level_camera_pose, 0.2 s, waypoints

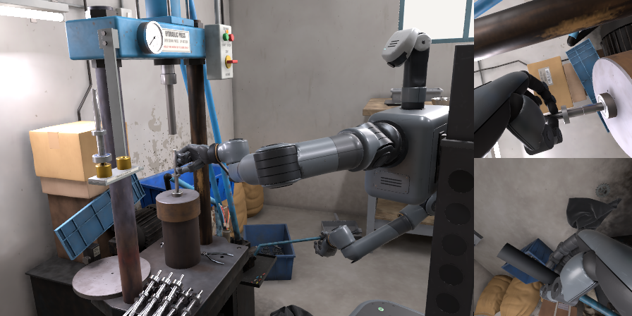R 339 731 1470, -18 -1 98, -6 100 0, 25, tips 16 22 124, 25 63 124, 6 64 125, -14 64 121. L -215 322 1180, -89 35 -29, 37 20 -91, 0, tips 18 -33 108, 24 -53 110, 6 -45 63, -14 -43 56. Base. Camera 1168, -1 24 97, 100 4 0
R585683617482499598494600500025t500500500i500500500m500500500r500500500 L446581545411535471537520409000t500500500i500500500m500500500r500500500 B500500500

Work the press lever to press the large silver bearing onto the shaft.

R585684618482500598495600499008t502517497 L446581545411536471537520409000t502495498i500506496m500500501r500501500
